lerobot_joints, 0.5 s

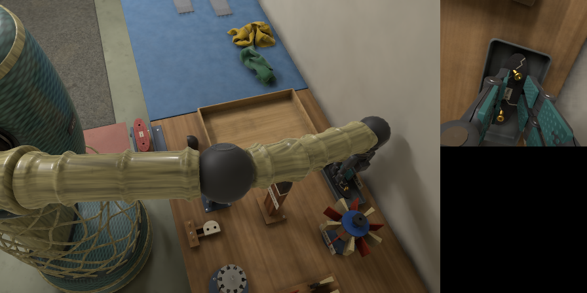R joints 98 3 49 43 126 70 -77, 1003 -26 40, 0 -1 -100, 96 29 0, 24. Torso joints 643. Base. Camera 549 -521 983, 5 53 -85, 100 -2 5
{"j1.pos": 97.6, "j2.pos": 3.5, "j3.pos": 48.8, "j4.pos": 42.9, "j5.pos": 126.4, "j6.pos": 70.0, "j7.pos": -76.7, "grip.pos": 22, "t1.pos": 642.8, "forward.pos": 0.0, "left.pos": 0.0, "turn_left.pos": 0.0}

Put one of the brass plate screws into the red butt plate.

{"j1.pos": 97.4, "j2.pos": 3.4, "j3.pos": 48.8, "j4.pos": 42.7, "j5.pos": 126.4, "j6.pos": 69.9, "j7.pos": -76.7, "grip.pos": 8, "t1.pos": 642.7, "forward.pos": 0.1, "left.pos": 0.0, "turn_left.pos": 0.0}
